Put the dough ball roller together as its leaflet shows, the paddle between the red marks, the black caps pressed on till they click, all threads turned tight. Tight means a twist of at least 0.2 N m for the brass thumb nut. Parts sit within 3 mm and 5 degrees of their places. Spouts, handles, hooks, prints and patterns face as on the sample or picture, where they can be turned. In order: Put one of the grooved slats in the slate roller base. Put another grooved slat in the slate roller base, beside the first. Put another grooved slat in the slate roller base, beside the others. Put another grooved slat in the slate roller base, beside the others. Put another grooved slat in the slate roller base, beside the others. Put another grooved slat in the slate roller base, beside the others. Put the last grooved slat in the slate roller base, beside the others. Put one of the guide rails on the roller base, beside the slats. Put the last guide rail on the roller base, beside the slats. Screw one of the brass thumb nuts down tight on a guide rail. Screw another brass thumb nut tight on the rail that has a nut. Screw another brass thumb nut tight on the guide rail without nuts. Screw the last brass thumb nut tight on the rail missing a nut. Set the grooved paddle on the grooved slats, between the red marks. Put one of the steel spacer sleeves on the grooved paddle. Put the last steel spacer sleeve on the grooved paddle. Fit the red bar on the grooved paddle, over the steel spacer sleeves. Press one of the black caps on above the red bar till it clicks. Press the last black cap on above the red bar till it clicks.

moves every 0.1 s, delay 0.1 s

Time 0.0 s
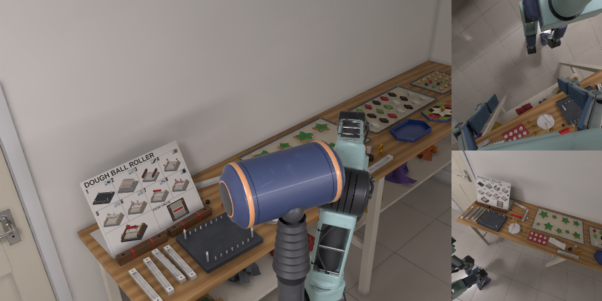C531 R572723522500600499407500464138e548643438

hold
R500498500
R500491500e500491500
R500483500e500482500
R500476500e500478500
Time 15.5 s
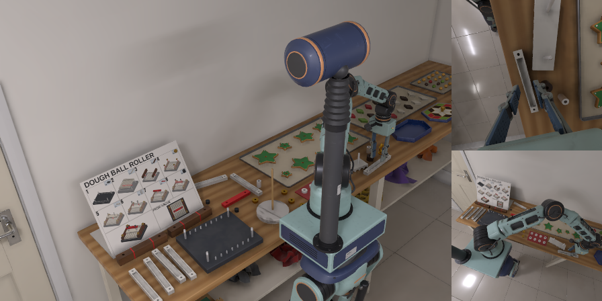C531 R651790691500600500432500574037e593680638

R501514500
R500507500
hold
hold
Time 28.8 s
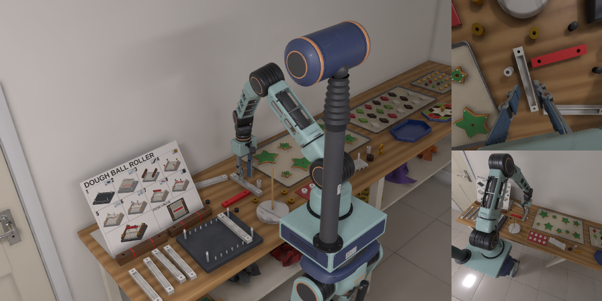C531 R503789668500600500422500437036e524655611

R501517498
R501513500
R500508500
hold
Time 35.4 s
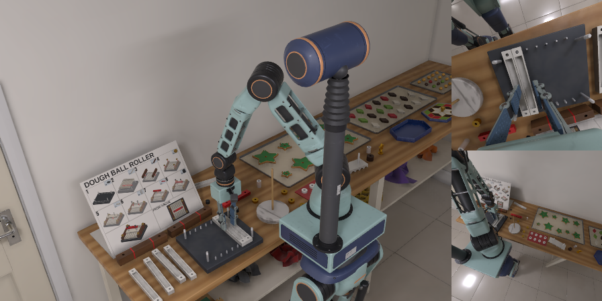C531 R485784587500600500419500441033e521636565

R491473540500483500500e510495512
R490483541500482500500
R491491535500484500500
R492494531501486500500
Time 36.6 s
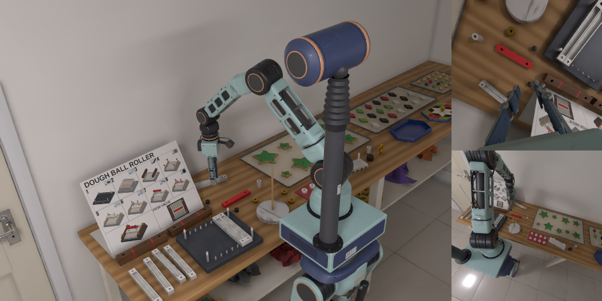C531 R471771642501600499493499400036e520646594

R492506531501485501500
R492508534501485501500
R490515539501483500500
R489522543501481500500
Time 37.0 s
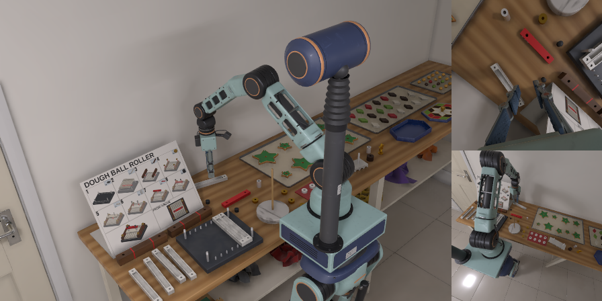C531 R467773657500600500516500401036e518655605

R491527535500484500500
R494527522500490501500
R497522510501495501500
R499515504
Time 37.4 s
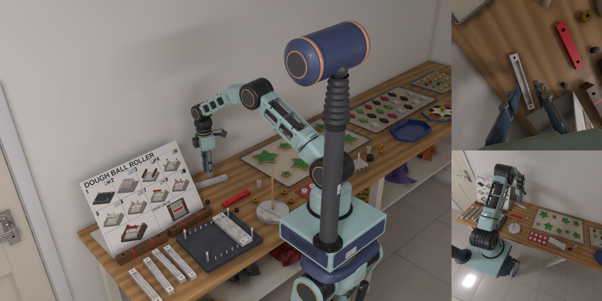C531 R463784672501600499538499408036e515671616

R499508501
hold
hold
hold
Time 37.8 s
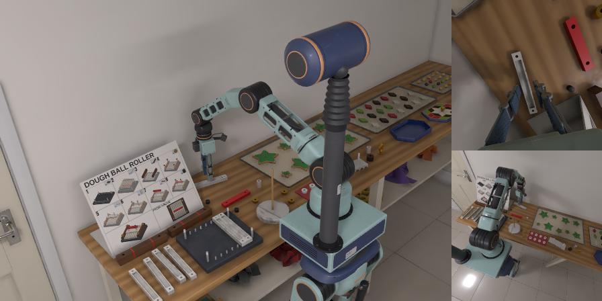C531 R463788673500600500540500408036e515674617

hold
hold
hold
R498506501
R495513502
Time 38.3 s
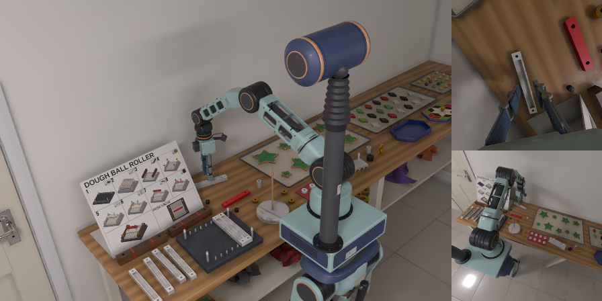C531 R462788673500600500539500408036e515674617

R495516501
R496514501
R498510500
R499508500
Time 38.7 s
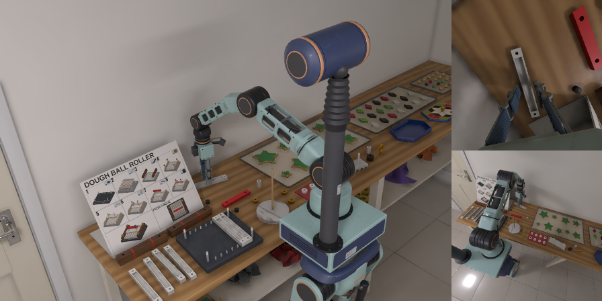C531 R461795673500600500539500408036e513679619

R500505500
hold
hold
hold
hold
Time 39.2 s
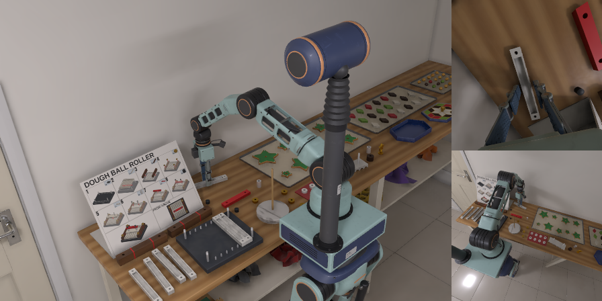C531 R461796673500600500539500408036e512680619

hold
hold
R500500500500499500474
hold
R500500500500500500500
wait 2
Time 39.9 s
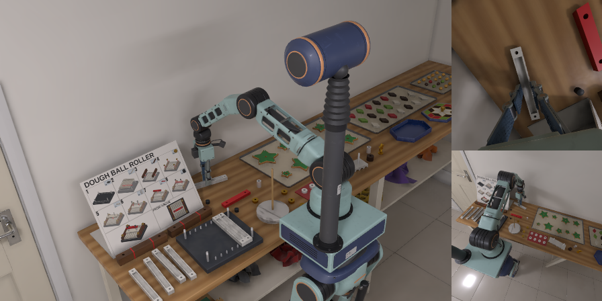C531 R461796673500600500540500408023e512680619

hold
hold
hold
R500491500
R502480499
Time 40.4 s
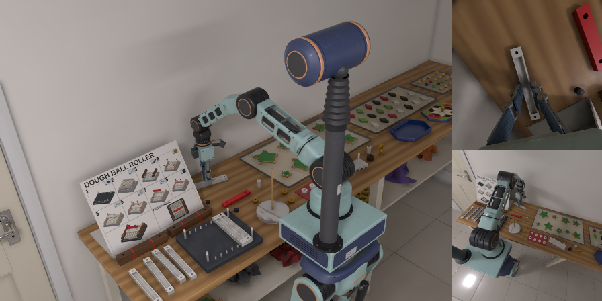C531 R461796673500600500540500408023e512680619

R509468496500503500500e506474490
R518462492500505500500
R530462487500508500500
R538467483499510500500
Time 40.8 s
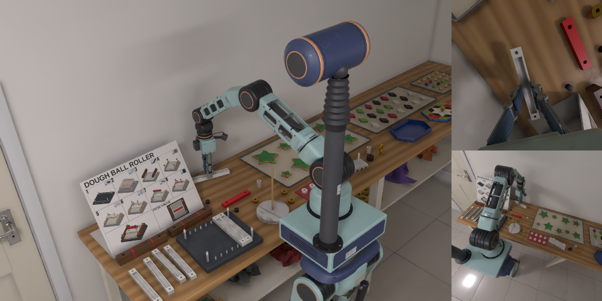C531 R464784672500600501536501407023e516669615

R537476483499510499500
R533483485499509499500
R528488486499509499500
R527489484499509499500
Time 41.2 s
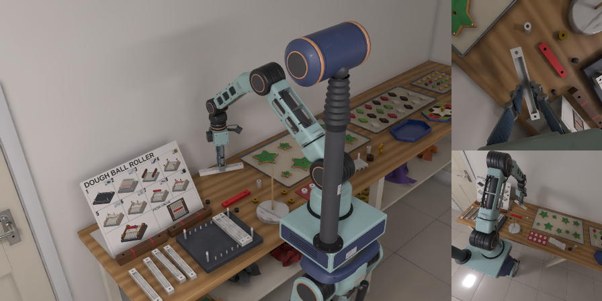C531 R480773665500600501523501403023e525652608

R529488473499514499500
R530487460500519500500
R522489446500523500500
R512493438499526500500
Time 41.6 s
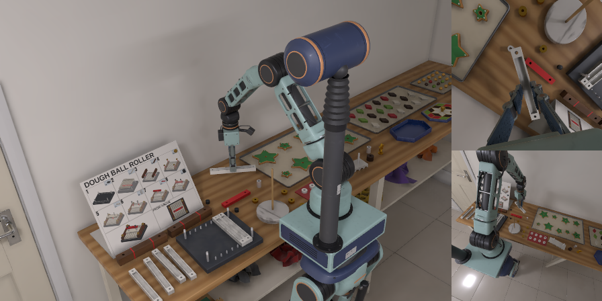C531 R492768653500600501502501400023e532641598

R499499437498526499500
R491502436498525499500
R484504437499524500500
R481505437499524500500
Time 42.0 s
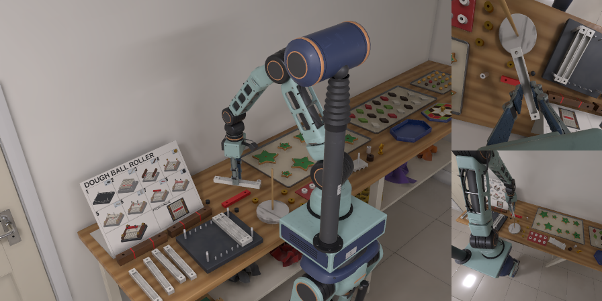C531 R494767627500600500465500406023e535632582

R480507438499524500500
R480510440499524500500e488500472
R481515443499522500500e484504475
R483521450499519501500e481507480
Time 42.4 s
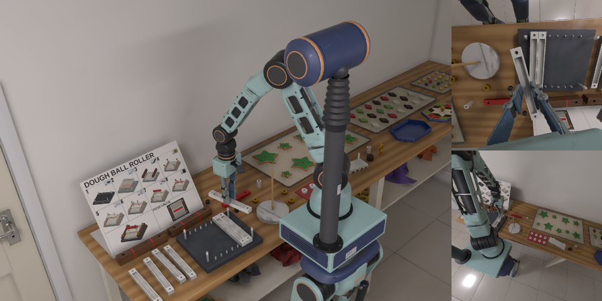C531 R486770600500600501434501425023e532631569

R488525465499513501500e478510488
R493527478499508501500e478512495
R497523490499504500500
R499515497499502500500
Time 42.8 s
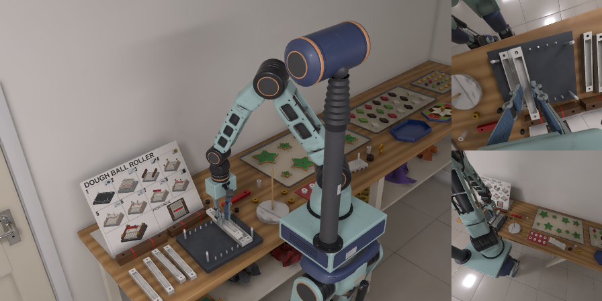C531 R481780584500600501420501440023e522635563

R500507500
hold
hold
hold
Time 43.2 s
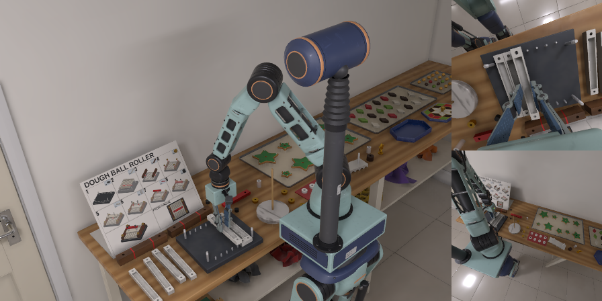C531 R481784583500600500419500442023e519637564

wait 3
R499502500
R498504500
R498506500
R500507500
